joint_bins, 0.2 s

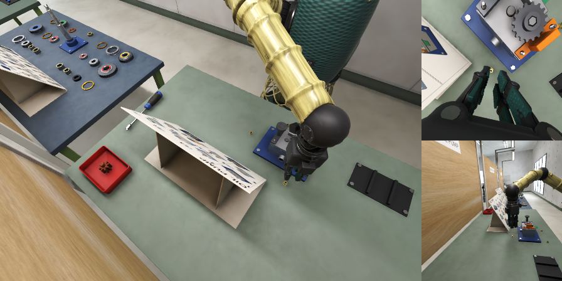R joints 128 9 52 77 -44 -75 30, 823 60 101, -1 0 -100, -31 95 0, 19. Torso joints 406. Base. Camera 1121 -19 674, -44 -29 -85, -43 90 -8

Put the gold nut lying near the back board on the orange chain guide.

121 122 120 121 131 135 156 43 128 128 128 128
